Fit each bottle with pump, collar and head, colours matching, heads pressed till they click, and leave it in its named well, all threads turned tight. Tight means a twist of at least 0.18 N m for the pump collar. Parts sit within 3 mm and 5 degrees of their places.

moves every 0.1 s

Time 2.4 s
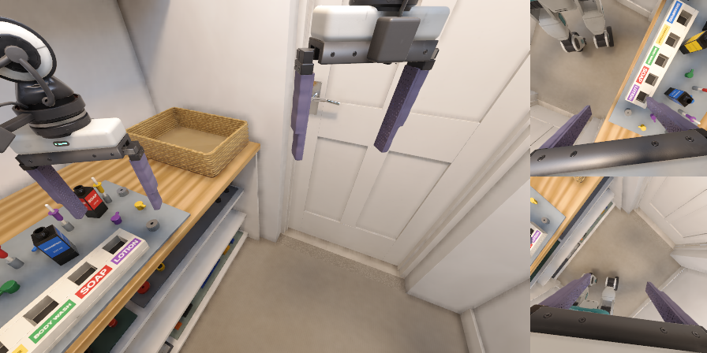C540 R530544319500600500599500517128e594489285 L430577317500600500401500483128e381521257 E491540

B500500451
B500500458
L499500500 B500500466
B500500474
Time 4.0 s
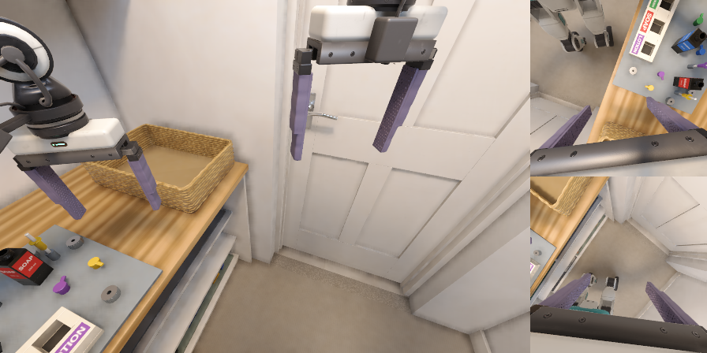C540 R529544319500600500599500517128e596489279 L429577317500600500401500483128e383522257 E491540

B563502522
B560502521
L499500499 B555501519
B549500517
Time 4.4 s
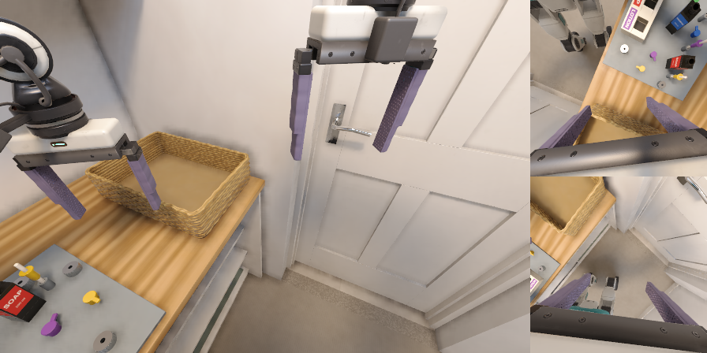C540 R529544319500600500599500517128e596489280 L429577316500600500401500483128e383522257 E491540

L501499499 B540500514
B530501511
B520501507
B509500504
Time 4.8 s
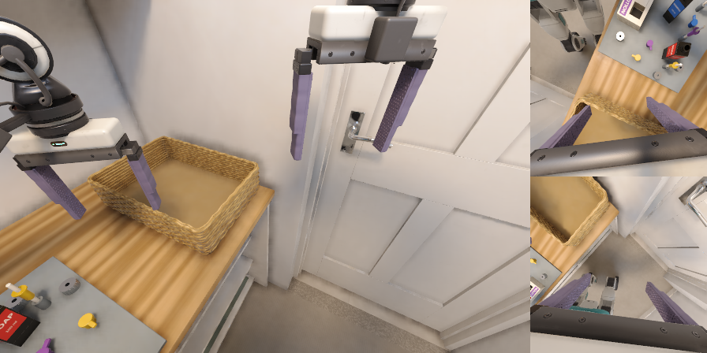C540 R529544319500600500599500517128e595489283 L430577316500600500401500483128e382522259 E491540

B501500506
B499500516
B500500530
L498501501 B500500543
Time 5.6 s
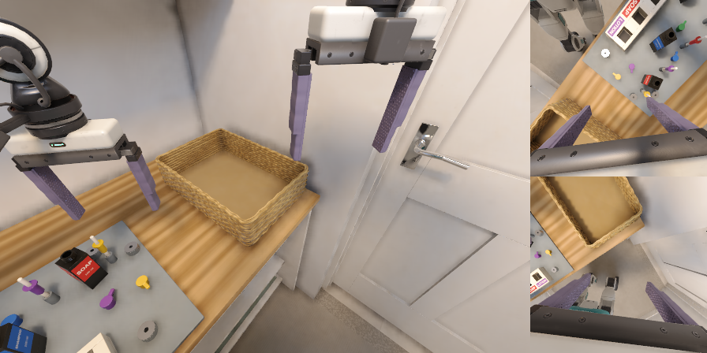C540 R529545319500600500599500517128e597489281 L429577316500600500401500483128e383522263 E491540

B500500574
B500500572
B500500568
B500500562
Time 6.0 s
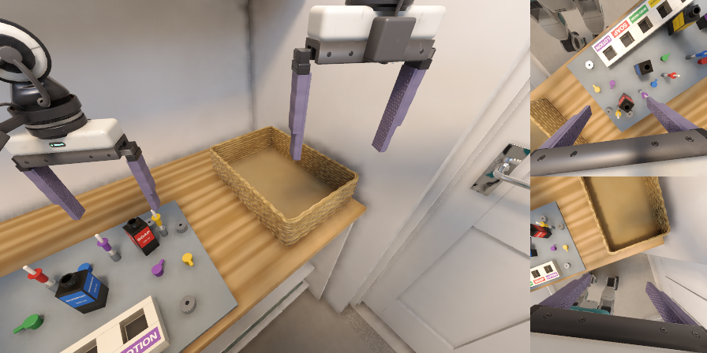C540 R529544319500600500599500517128e596489282 L429577316500600500401500483128e383522262 E491540

B500500553
B500500542
R501500500 B500500530
B500500516
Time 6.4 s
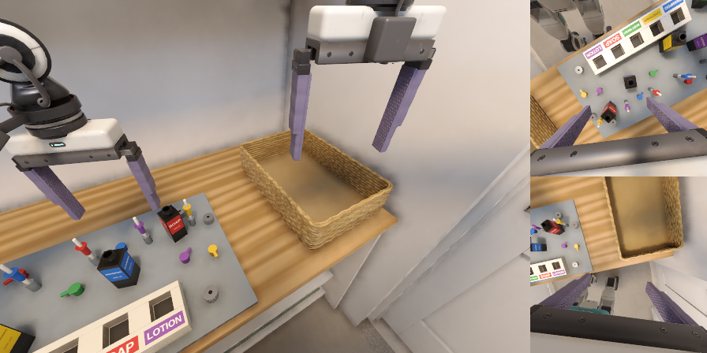C540 R529544319500600500599500517128e595489283 L429577316500600500401500483128e382522260 E491540

R502500500 L502500501
hold
hold
hold
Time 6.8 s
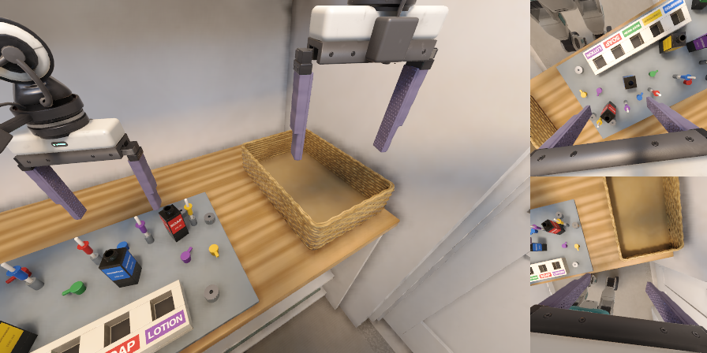C540 R529544319500600500599500517128e595489284 L429577317500600500401500483128e382522260 E491540

hold
R500498500 L500498500
R500492500e500492500 L500492500e500492500
R500483500e500483500 L500483500e500483500
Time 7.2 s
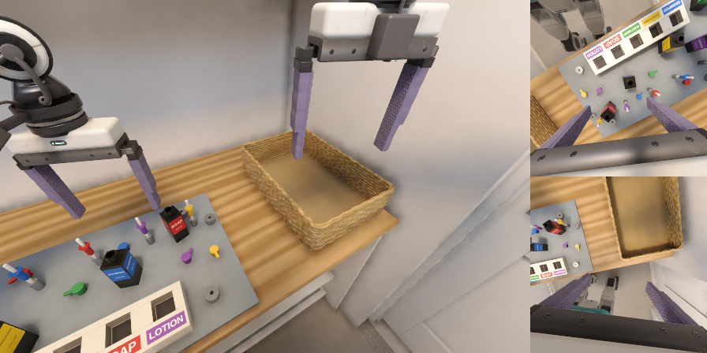C540 R529544319500600500599500517128e595490284 L429577317500600500401500483128e382523260 E491540

R500478500e500478500 L500478500e500478500
R500479500e500479500 L500478500e500479500
R500483500e500481500 L500482500e500481500
R500490500e501488500 L500490500e500488500
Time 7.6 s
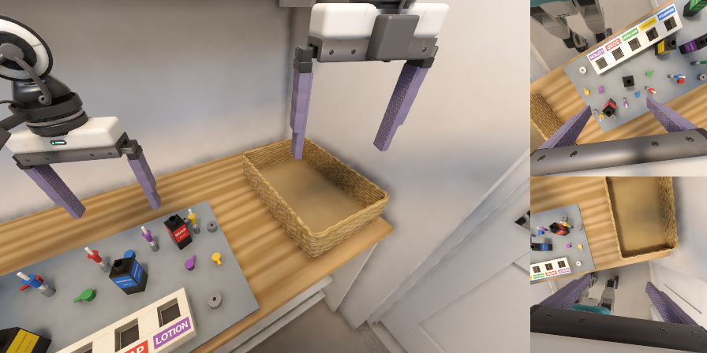C540 R529544319500600500599500517128e595490284 L429577317500600500401500483128e382522260 E491540

hold
L500501500
hold
hold
hold
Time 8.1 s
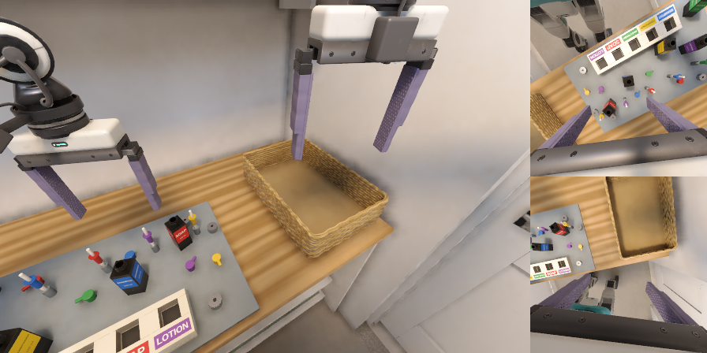C540 R529544319500600500599500517128e595489284 L429577317500600500401500483128e382522260 E491540

E510499
E536497
E568494
E592492
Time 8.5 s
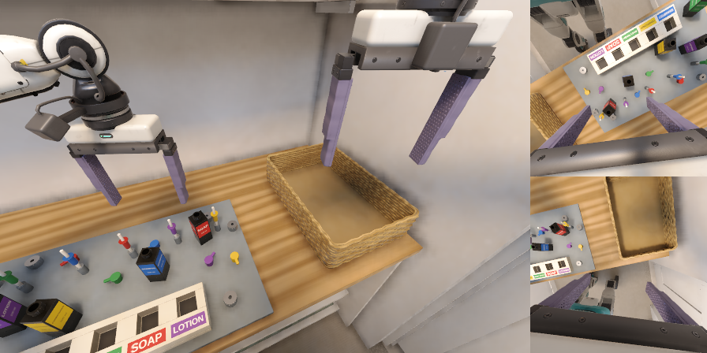C539 R545545312500600500600500499128e603490266 L446577328500600500400500501128e389522280 E501539

E597492
E580493
hold
hold
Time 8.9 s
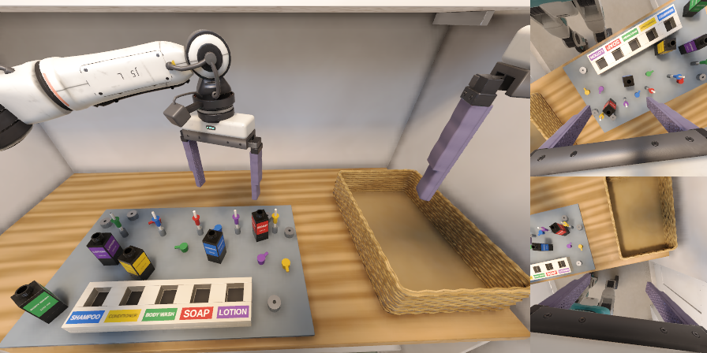C538 R569545294500600500595500468128e610490232 L480578340500600500405500532128e411523312 E519537

hold
hold
hold
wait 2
L495504498500500500460
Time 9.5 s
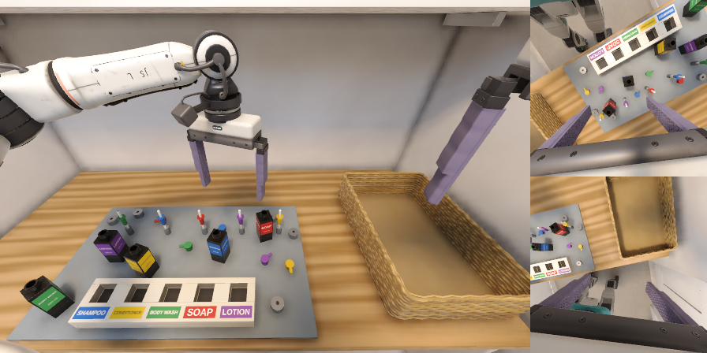C537 R570545293500600500594500466128e610490230 L481578340500600500406500533128e412523314 E520537

L489510496500499500460
L482521494500499500460
L478531493500499500500
L478539493500498500500
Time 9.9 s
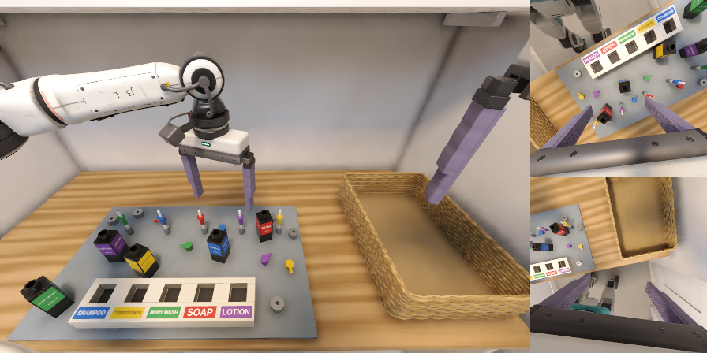C537 R570545293500600500594500466128e610490230 L474587338500600500405500532111e405527311 E520537

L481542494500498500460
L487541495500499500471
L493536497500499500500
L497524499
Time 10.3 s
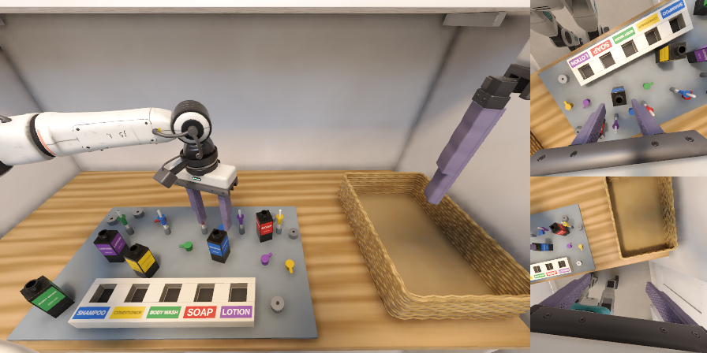C537 R570545293500600500594500466128e610490230 L468604335500600500405500530060e398535308 E520537

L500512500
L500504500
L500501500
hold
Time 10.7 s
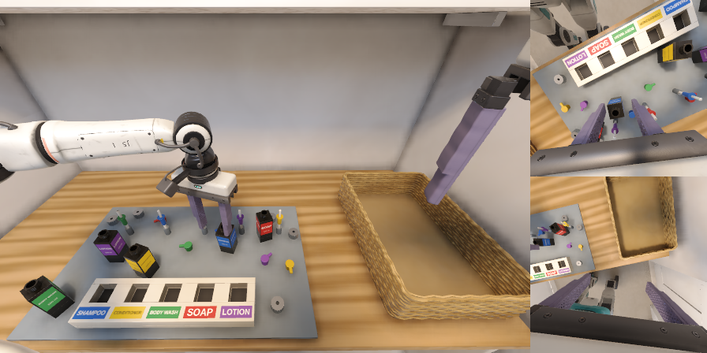C537 R570545293500600500594500466128e610490230 L468607335500600500405500530060e398536308 E520537

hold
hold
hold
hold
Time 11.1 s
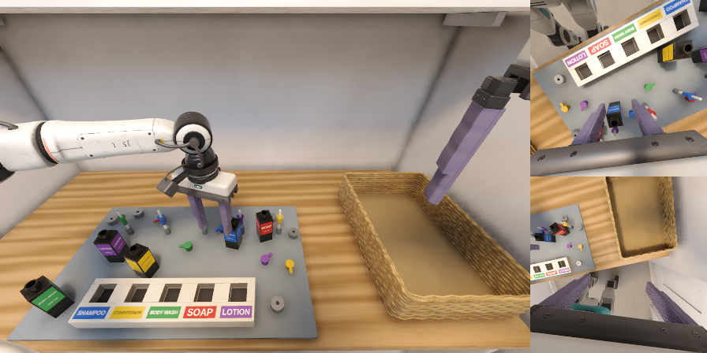C537 R570545293500600500594500466128e610490230 L468607335500600500405500530060e398536308 E520537

L503497503500499500500e503496502
L506494508e509492505
L512494517499497501500e516496510
L517495524499496501500e522499513
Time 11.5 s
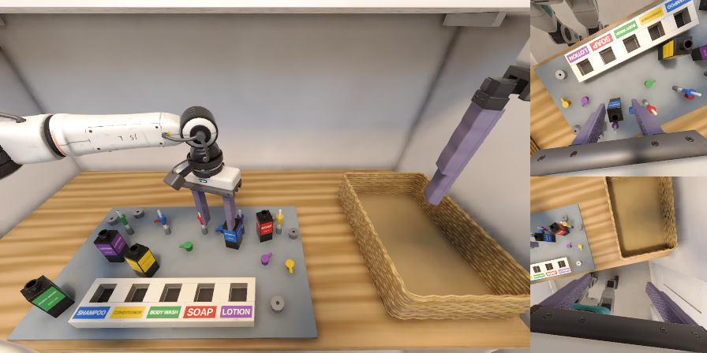C537 R570545293500600500594500466128e610490230 L471606339499600500404500527060e402534310 E520537

L517499522500497500500e520499511
L512503516501498500500e514500507
L506505509
L502506503
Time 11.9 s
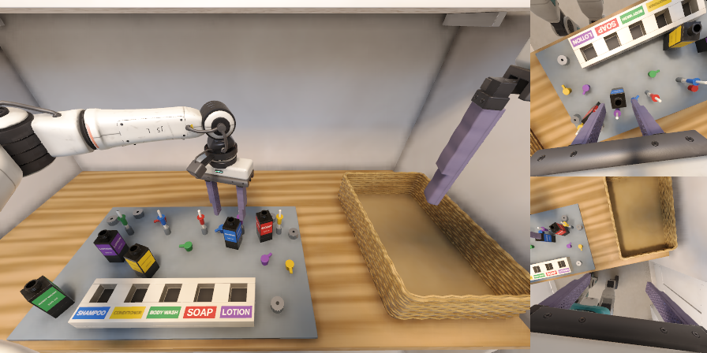C537 R570545293500600500594500466128e610490230 L476606347499600500403499524060e409534314 E520537

L500505500
L500502500
hold
hold
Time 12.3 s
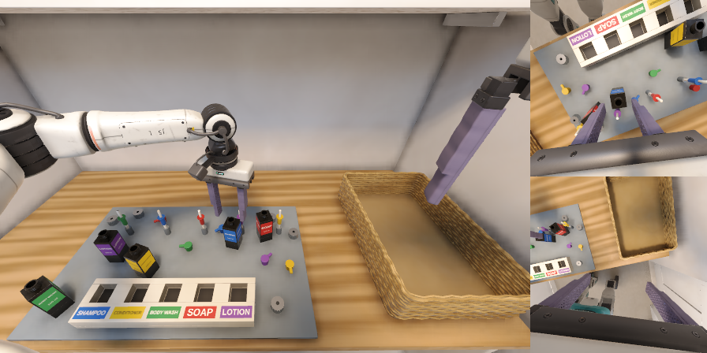C537 R570545293500600500594500466128e610490230 L477607347499600500403499524060e409535314 E520537

L500508500500499500500
L500518500500499499500
L500530500
L499535500
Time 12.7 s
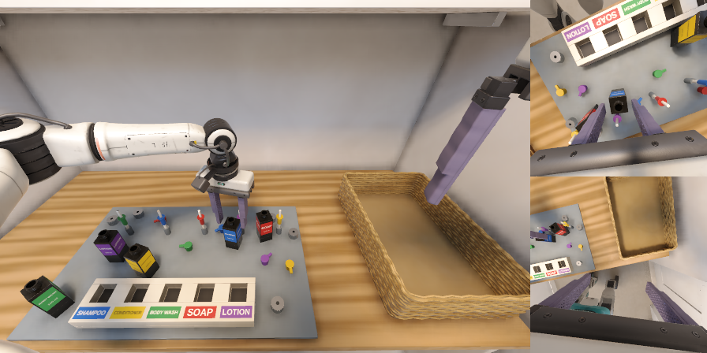C537 R570545293500600500594500466128e610490230 L477617347500600500403500523060e409538314 E520537

L500529500
L500518500
L500508500
hold
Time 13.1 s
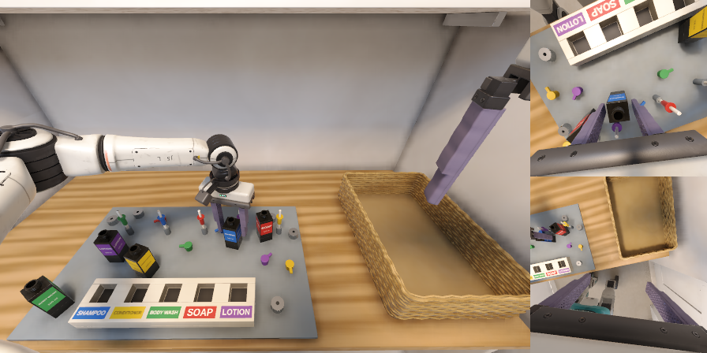C537 R570545293500600500594500466128e610490230 L477624347500600500403500523060e410542315 E520537

hold
L500500500500500500474
hold
hold
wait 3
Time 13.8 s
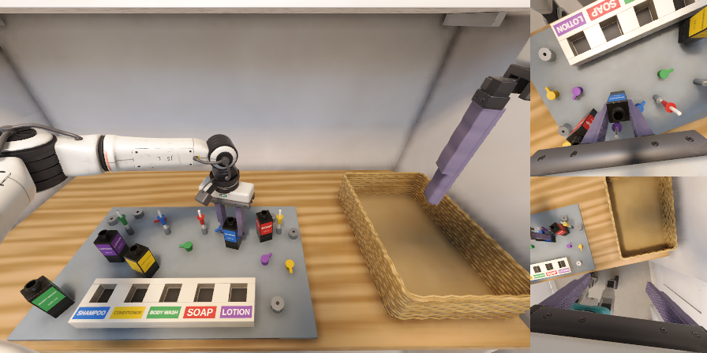C537 R570545293500600500594500466128e610490230 L477624347500600500403500523040e410542315 E520537

hold
hold
L500491499
L498481498
L490468494500498500500
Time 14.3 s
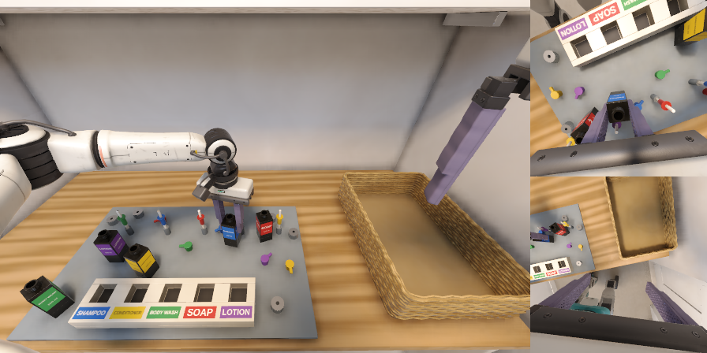C538 R570545293500600500594500466128e610490230 L476618346500600500403500523040e409540314 E520537

L480461489500497500500
L470462484500496500500
L464468480499496500500e466487477
L460474477499496500500
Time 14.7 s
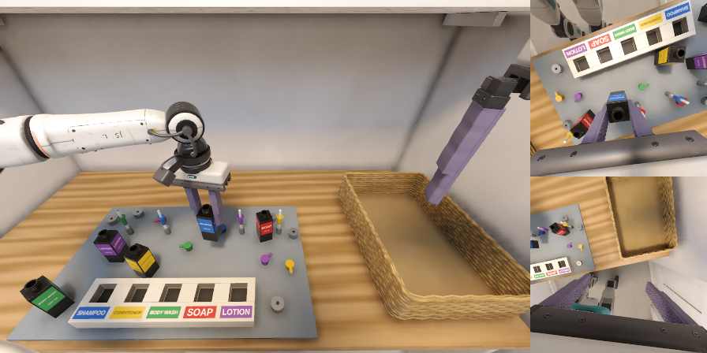C537 R570545293500600500594500466128e610490230 L462603338501600501402500517040e396534306 E520537

L458477476499496501500
L457480475499496501500
L456484475499496501500
L455487474499496500500
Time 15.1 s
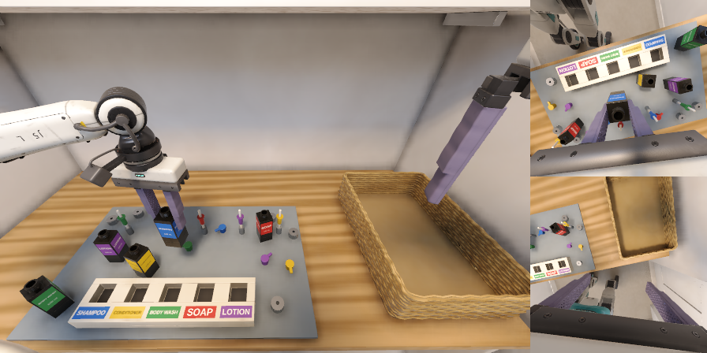C537 R570545293500600500594500466128e610490230 L443595327500600500401500511040e381535291 E520537

L454489474499497500500
L453493474500497501500
L453497474500496501500
L453501474499496500500
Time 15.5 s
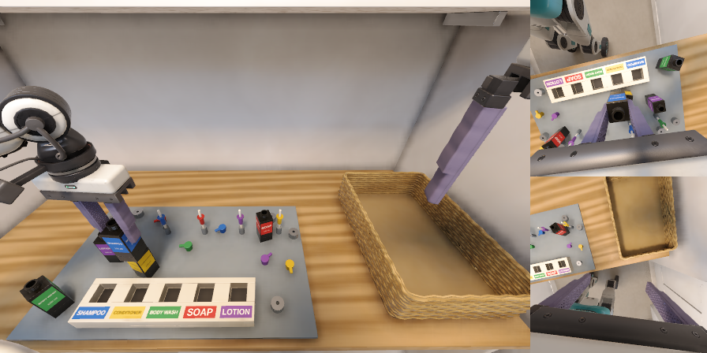C537 R570545293500600500594500466128e610490230 L423592316500600501400500506040e369540269 E520537

L454507474499496500500
L459518476499496501500e492516449
L465528480499496501500e496513454
L477535488500497501500e499507467
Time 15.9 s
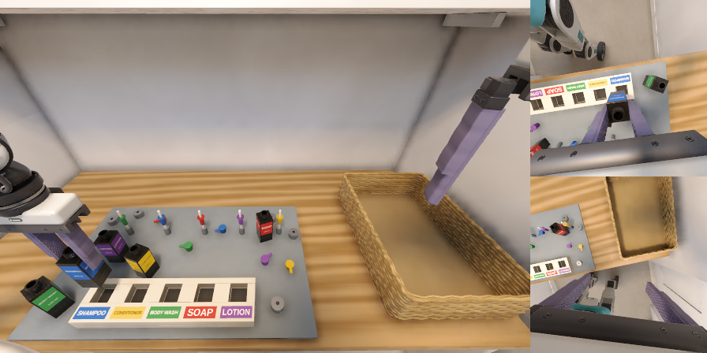C537 R570545293500600500594500466128e610490230 L406602306501600500400501500040e365547246 E520537

L489537494500498501500e500503482
L497527498
L500513500
L500504500
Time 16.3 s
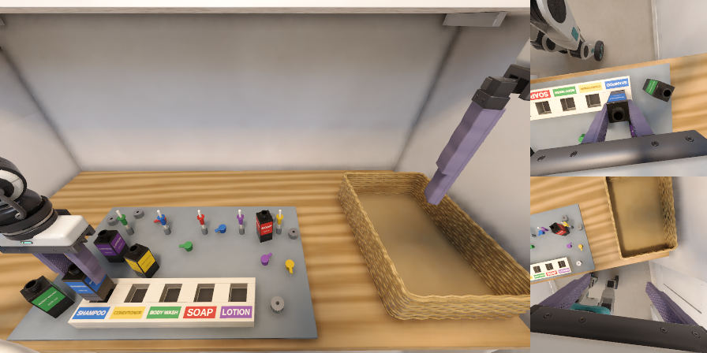C538 R570545293500600500594500466128e610490230 L404612305500600500400500499040e365547241 E520537

hold
hold
hold
L500502501
L500506502
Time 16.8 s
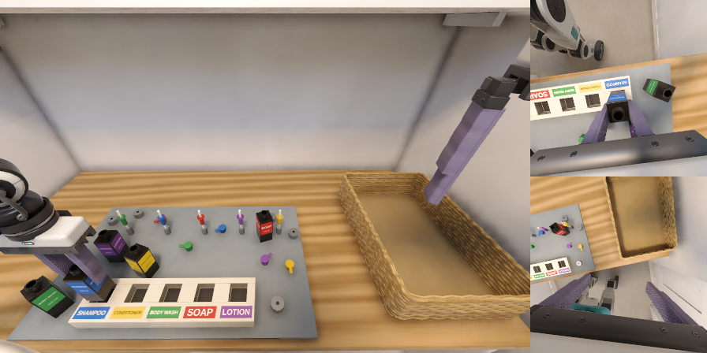C537 R570545293500600500594500466128e610490230 L404613306500600500400500499040e365547242 E520537

L500511502
L500515501
L500516500
L500515499
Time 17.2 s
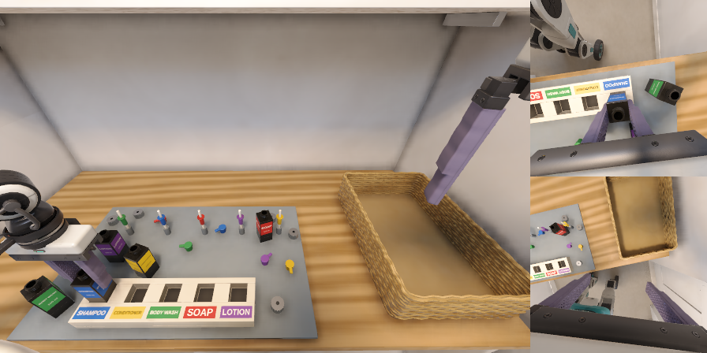C537 R570545293500600500594500466128e610490230 L404619306500600500400500499040e365546242 E520537

L500509500
hold
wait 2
L500500500500500500520
hold
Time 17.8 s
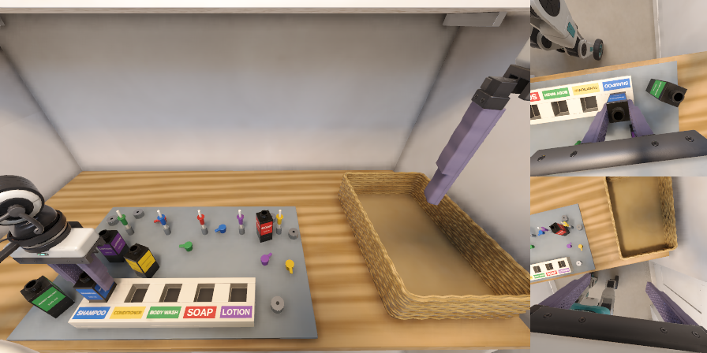C537 R570545293500600500594500466128e610490230 L404621306500600500400500499040e365546243 E520537

hold
hold
hold
hold
L500496500
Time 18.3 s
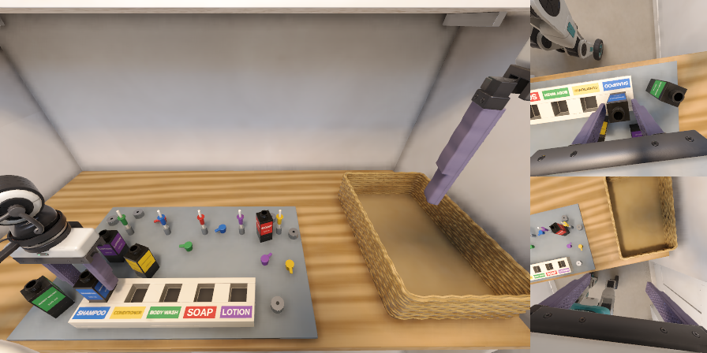C537 R570545293500600500594500466128e610490230 L404621306500600500400500499060e365546243 E520537

L500488500e500505497
L500477500
L500466500
L501465500500498500500
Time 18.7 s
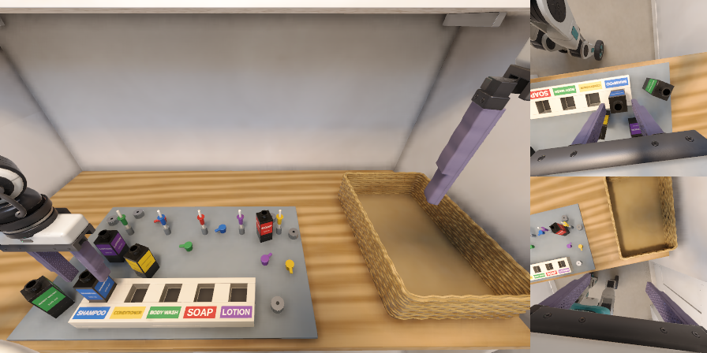C537 R570545293500600500594500466128e610490230 L404609306500600500400500498060e365547242 E520537

L502473501500495500500
L506484507500487500500
L512492514499474500500e500498524
L516497518499464500500e502496531
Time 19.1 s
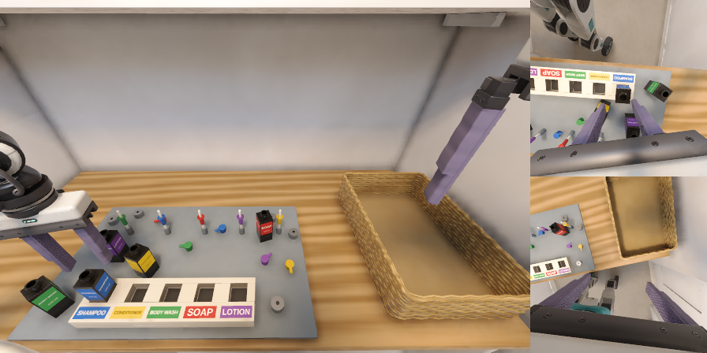C537 R570545293500600500594500466128e610490230 L408603310500600500405500470060e365546248 E520537

L519500521500460500500e503493532
L520501522500458500500e504492532
L520503521500457500500
L518505520500459500500
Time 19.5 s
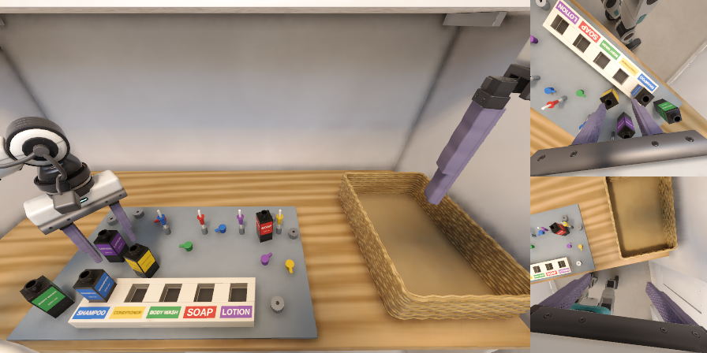C537 R570545293500600500594500466128e610490230 L417604319499600499441499419060e367543262 E520537

L515507517501464500500
L510508511501475500500
L505508504501489499500
L501506501
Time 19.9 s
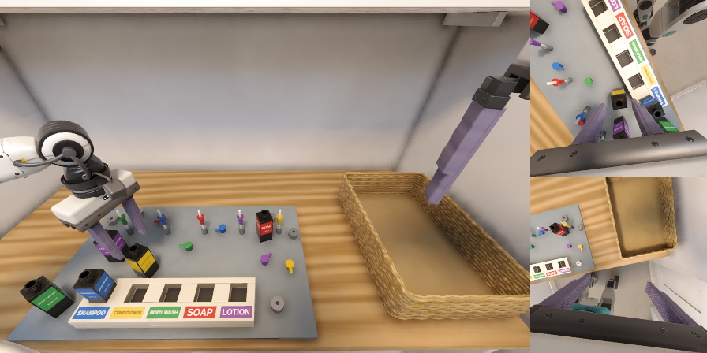C538 R570545293500600500594500466128e610490230 L420607323500600500468500405060e369541269 E520537

L499502500500500500500
L500500500
hold
L500500500
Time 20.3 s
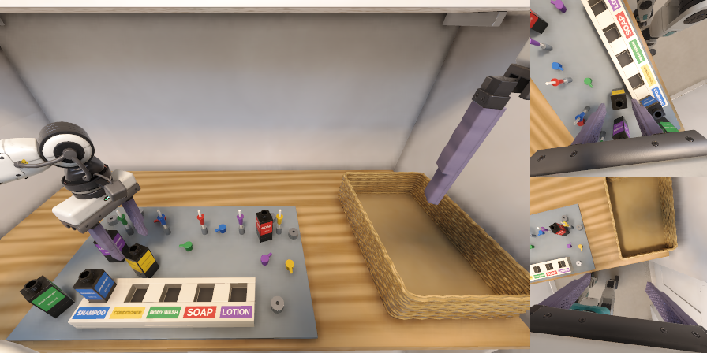C537 R570545293500600500594500466128e610490230 L420607323500600500467500405060e369541269 E520537

L499505500
L499513500
L500523500
L500533499
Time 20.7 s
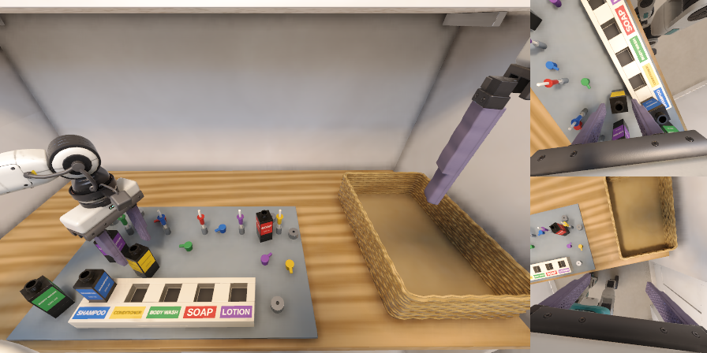C537 R570545293500600500594500466128e610490230 L420615323500600500467500405060e369541269 E520537

L500533500
L500523500
L500512500
L500505500
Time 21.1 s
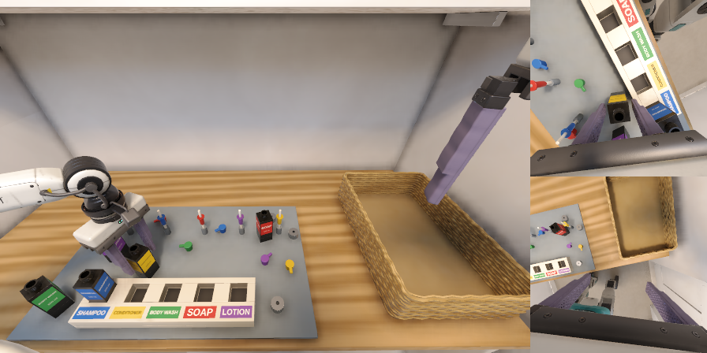C537 R570545293500600500594500466128e610490230 L420624323500600500467500405060e369541270 E520537

hold
hold
L500500500501500500475
hold
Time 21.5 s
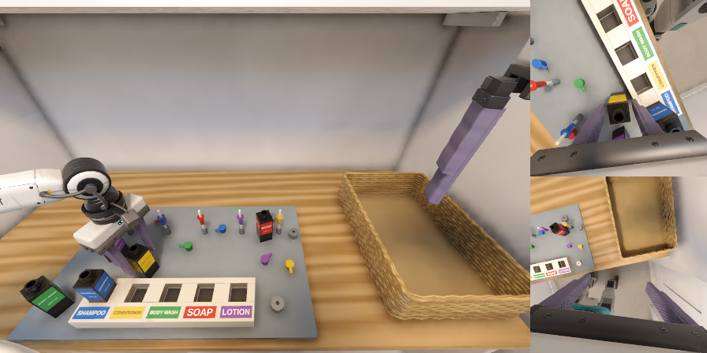C537 R570545293500600500594500466128e610490230 L420624323500600501467500405060e369541270 E520537

hold
hold
hold
hold
hold
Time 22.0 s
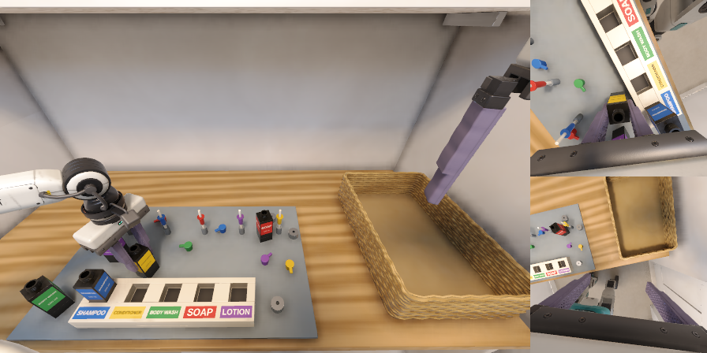C537 R570545293500600500594500466128e610490230 L420624323500600500467500405040e369541270 E520537

hold
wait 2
L500493500
L500485500
L500477500
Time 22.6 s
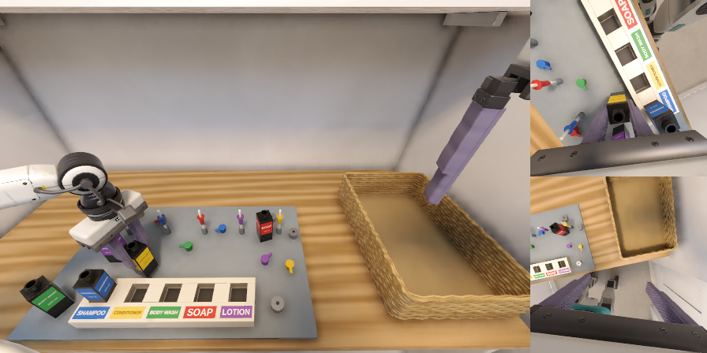C538 R570545293500600500594500466128e610490230 L420620323500600501467501406040e369541269 E520537

L501472499499499500500
L502475493499495500500
L503483485500491500500
L506490472500485500500e496506482
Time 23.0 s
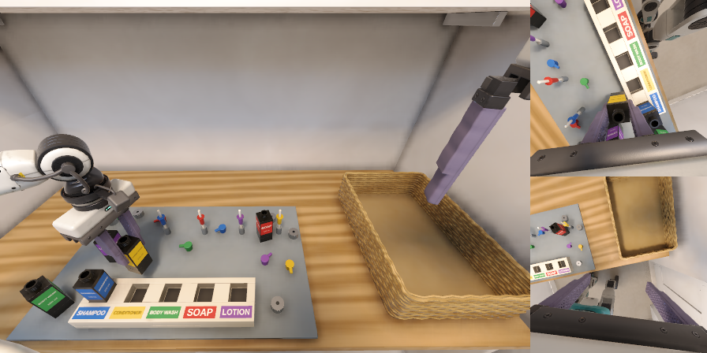C538 R570545293500600500594500466128e610490230 L421610318500600500477500403040e368541266 E520537

L508494463500481500500
L508498467500483500500
L506502476499487500500
L503506488499493499500
